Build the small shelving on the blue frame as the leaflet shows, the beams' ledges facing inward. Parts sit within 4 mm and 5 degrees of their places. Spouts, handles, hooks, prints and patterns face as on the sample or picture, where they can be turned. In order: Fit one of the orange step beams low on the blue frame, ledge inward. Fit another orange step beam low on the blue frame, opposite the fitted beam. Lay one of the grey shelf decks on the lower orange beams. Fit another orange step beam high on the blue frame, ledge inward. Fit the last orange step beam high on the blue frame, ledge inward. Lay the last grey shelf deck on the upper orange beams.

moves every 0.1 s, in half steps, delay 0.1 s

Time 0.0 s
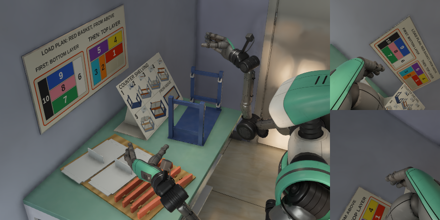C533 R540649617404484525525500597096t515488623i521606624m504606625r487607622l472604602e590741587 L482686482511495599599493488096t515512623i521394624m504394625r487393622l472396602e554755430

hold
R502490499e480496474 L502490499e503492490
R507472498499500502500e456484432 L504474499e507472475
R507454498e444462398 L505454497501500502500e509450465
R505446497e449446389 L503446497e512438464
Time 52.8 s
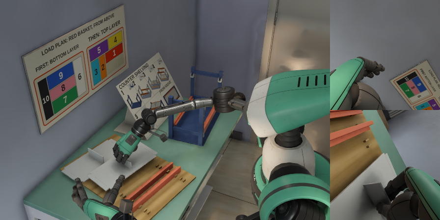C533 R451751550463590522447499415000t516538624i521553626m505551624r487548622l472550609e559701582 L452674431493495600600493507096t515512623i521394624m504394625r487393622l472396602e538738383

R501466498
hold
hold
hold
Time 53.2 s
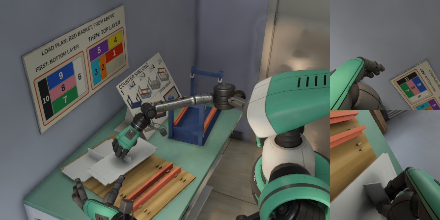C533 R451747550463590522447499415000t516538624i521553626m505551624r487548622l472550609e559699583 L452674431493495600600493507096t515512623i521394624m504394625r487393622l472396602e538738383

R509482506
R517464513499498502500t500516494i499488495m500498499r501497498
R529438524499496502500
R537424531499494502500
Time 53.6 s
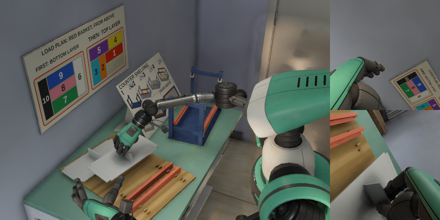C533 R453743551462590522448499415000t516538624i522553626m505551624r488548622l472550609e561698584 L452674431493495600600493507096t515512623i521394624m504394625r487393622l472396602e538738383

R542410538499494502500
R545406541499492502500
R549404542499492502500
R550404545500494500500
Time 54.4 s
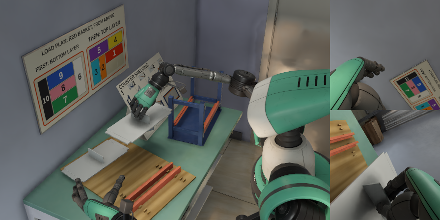C533 R471707568458589518456497410000t516538624i522553626m505551624r488548621l472550609e577688591 L452674431493495600600493507096t515512623i521394624m504394625r487393622l472396602e538738383

R570438562499496502500
R577452568497496503500m500499500r500498499
R584468572497498505500
R588480575496500507500
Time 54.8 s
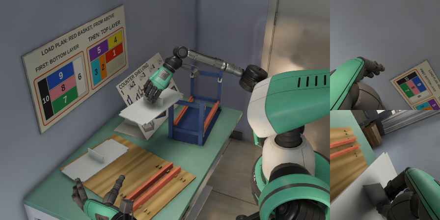C533 R486696581455588516458495409000t516538624i522553626m505552624r488548621l472550609e589683592 L452674431493495600600493507096t515512623i521394624m504394625r487393622l472396602e538738383

R588490575496500507500
R585496577496500507500e582486487
R583498578497498505500e561494487
R580496579499496502500
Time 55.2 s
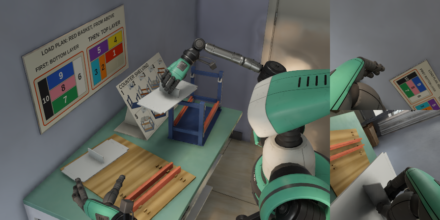C533 R505694598450585514459490409000t516538624i522553626m505552625r487549622l472550609e610679590 L452674431493495600600493507096t515512623i521394624m504394625r487393622l472396602e538738383

R577496583502494499500
R572492586505490495500
R567492588509488490500
R563490591514486487500
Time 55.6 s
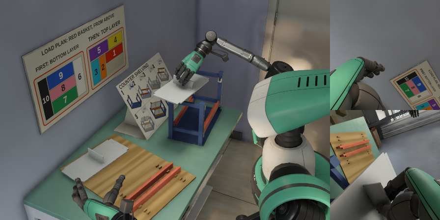C533 R520693615451586513464494407000t516538624i522552626m505552625r487549622l472550609e613678589 L452674431493495600600493507096t515512623i521394624m504394625r487393622l472396602e538738383

R559490590515484483500
R553492587515484483500
R540496567512488485500
R527498545511492489500
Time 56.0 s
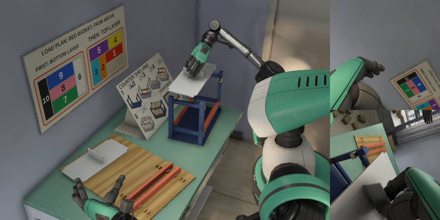C533 R531693632458589516474505404000t516538624i522553626m505552625r487549622l472550609e603679592 L452674431493495600600493507096t515512623i521394624m504394625r487393622l472396602e538738383

R520498532511494490500r501496498
R519500530509494490500
R517508523509494490500e479498501
R510516515511496490500e498494499
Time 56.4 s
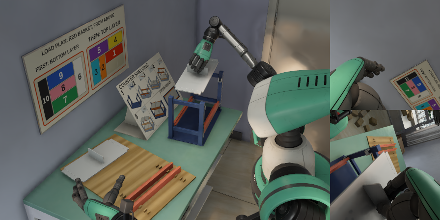C533 R536694638462591520479513403000t516538624i522553626m505552625r487548621l472550609e596680592 L452674431493495600600493507096t515512623i521394624m504394625r487393622l472396602e538738383

R506514508510498494500e509492498
R503506503e504498499
Re501498496
hold
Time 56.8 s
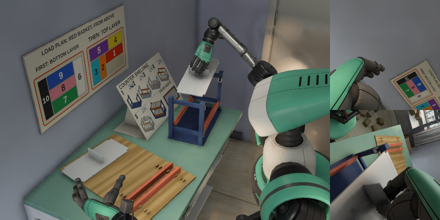C533 R536696640464591523480517403000t516538624i522553626m505552625r487548621l472550609e598679592 L452674431493495600600493507096t515512623i521394624m504394625r487393622l472396602e539738383

hold
hold
hold
R501498498502500499500
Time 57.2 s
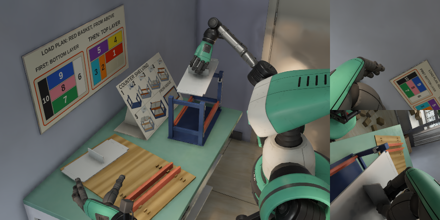C533 R536696640465591523480517403000t516538624i522553626m505552625r487548621l472550609e598679592 L452674431493495600600493507096t515512623i521394624m504394625r487393622l472396602e538738383

R499506496507502498500
R500520494511504497500
R500540492516504496500
R499556489516504494500
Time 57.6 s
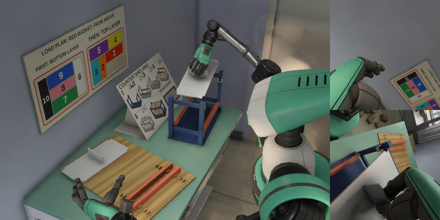C533 R536699640467590529479523405000t516538624i522553626m505552624r487548621l472550609e602677592 L452674431493495600600493507096t515512623i521394624m504394625r487393622l472396602e538738383

R496566484514502495500
R495568480509502498500
R495566480
R495564480
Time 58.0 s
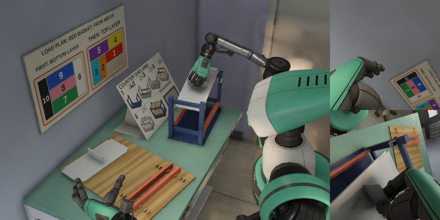C533 R535714637470588538478532408000t516538624i522553626m505552624r487548621l472550609e612673589 L452674431493495600600493507096t515512623i521394624m504394625r487393622l472396602e539738383

R497566487498500501500
R500568494495500503500
R501566502490500506500
R504560507484500506500
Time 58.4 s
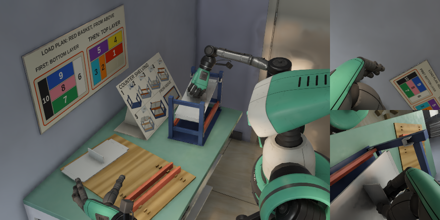C533 R534727636469588536478530407000t516538624i522553626m505552624r488548621l472550609e613674589 L452674431493495600600493507096t515512623i521394624m504394625r487393622l472396602e538738383

R506548510480500507500t499515495i498487495
R505538512479498509500
R505532512478498511500
R506530510478500511500
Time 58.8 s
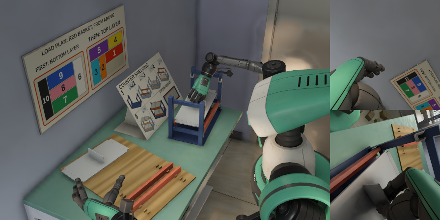C533 R535737638464590523477516404000t516538624i521553626m505552624r488548621l472550609e610677590 L452674431493495600600493507096t515512623i521394624m504394625r487393622l472396602e538738383

R504524507481500507500
R504518507486500505500
R503508503493500502500
hold
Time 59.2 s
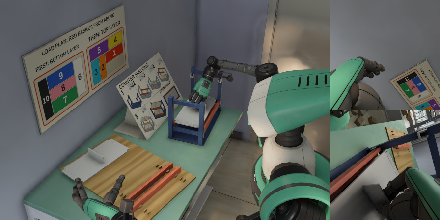C533 R536743639459591512477503403000t516537624i521552626m505551624r488548621l472550609e604681592 L452674431493495600600493507096t515512623i521394624m504394625r487393622l472396602e538738383

hold
hold
hold
R502500501499500496500
R502504499498502491500t500516494i499488495r501498499
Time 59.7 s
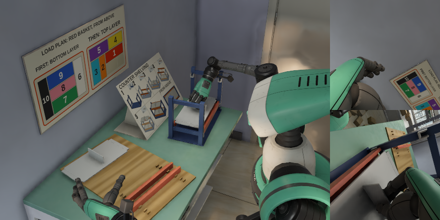C533 R536743639459591512477503403000t516537624i521552626m505551624r488548621l472550609e603682592 L452674431493495600600493507096t515512623i521394624m504394625r487393622l472396602e538738383

R503506497497502489500
R503506497499500489500
R502508499500500494500
R500510500
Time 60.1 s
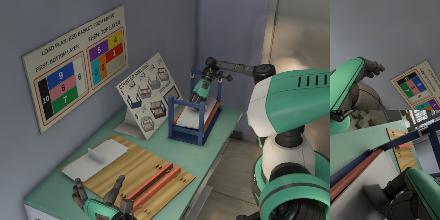C533 R537744639465593511476502403000t516537624i522552626m505551624r488548621l472550609e601683592 L452674431493495600600493507096t515512623i521394624m504394625r487393622l472396602e539738383

R495506503
R489502503501500502500
R494502500502500507500
R502504499505500512500
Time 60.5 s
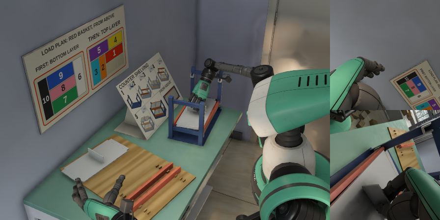C533 R536747639466593511476503403000t516537624i522552626m505551624r488548621l472550609e599684592 L452674431493495600600493507096t515512623i521394624m504394625r487393622l472396602e539738383

R507502498
hold
hold
hold
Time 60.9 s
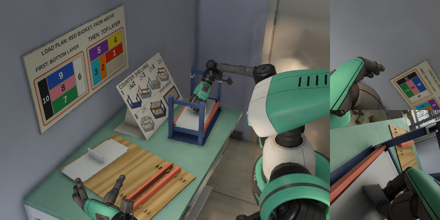C533 R536747639461591513476504403000t516538624i522552626m505551624r488548621l472550609e602683592 L452674431493495600600493507096t515512623i521394624m504394625r487393622l472396602e539738383

R502500499499500502500t499512495i498491496r500499499
R502502499499502502500t500504499i499497499m500499500r500499500
R502498499t500499500i500501500m500501500r500501500
Rt500499500i501501500m500502500r500501500l500502500
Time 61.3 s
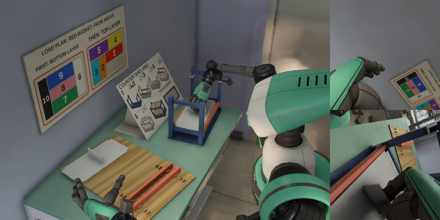C533 R536748639461591513475503403000t516537624i521553626m505551625r488549621l472550609e602682592 L452674431493495600600493507096t515512623i521394624m504394625r487393622l472396602e539738383

Rt500498500i501502500m500503500r500502500l500503500
Rt500498500i500502500m500503500r500503500l500504500
Rt500495500i500507500m500507500r500508500l500507500
Rt500495500i499509500m500508501r500513500l500509500
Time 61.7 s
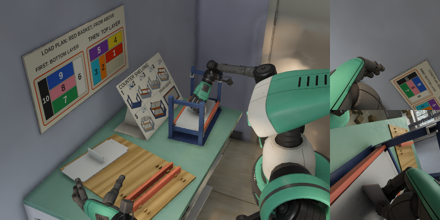C533 R536747639461591513475503403006t516534624i522555626m505555625r488551621l472553609e602682592 L452674431493495600600493507096t515512623i521394624m504394625r487393622l472396602e539738383

Rt499497500i499507500l501508500
Ri499503499l500508500
R500490500t499498500i500503499m499504500r500505500l500508500
R500472500t500495500i500505500m499506500r500505500l500508500
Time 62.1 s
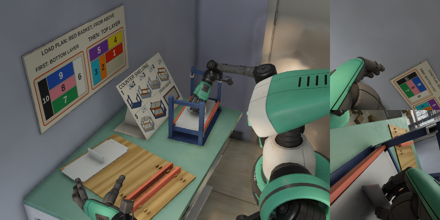C533 R536747639461591513475503403017t515530624i521563626m505562625r488563622l472562609e602682592 L452674431493495600600493507096t515512623i521394624m504394625r487393622l472396602e539738383

R497450497t500496500
R493432488499498502500t500497500m500503500
R484420475498494501500t500501500i500499500m501500500r499500500l500500501
R478416465498492501500t500501500m500499500r500499500l500499500
